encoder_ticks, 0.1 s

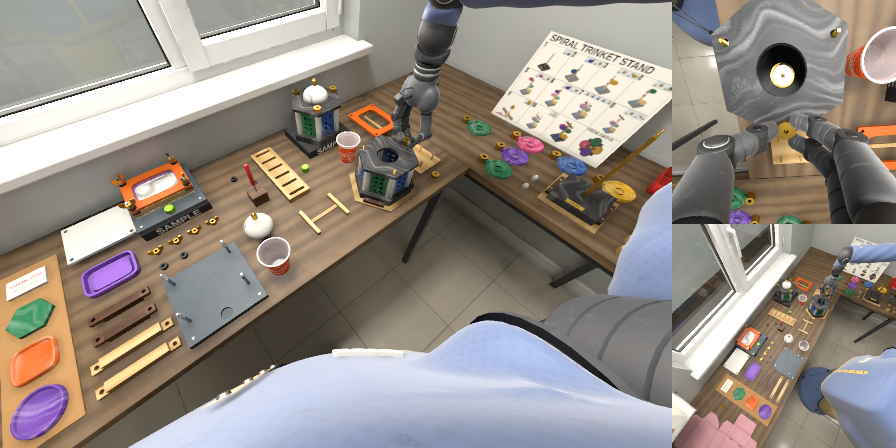R joints 115 52 -116 110 -79 12 128, 711 -352 157, -1 0 -100, 95 32 -1, 13, tips 0 -19 176, 15 17 178, -15 16 178. Torso joints 605. Base. Camera 126 -21 648, 55 -10 -83, -19 -98 0
3352,2637,727,3305,1149,2184,3501,13,0,-19,176,15,17,178,-15,16,178,605,0,0,2048

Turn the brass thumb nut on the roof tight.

3340,2641,745,3308,1142,2178,3770,0,0,-9,173,15,10,175,-15,9,175,605,0,0,2048
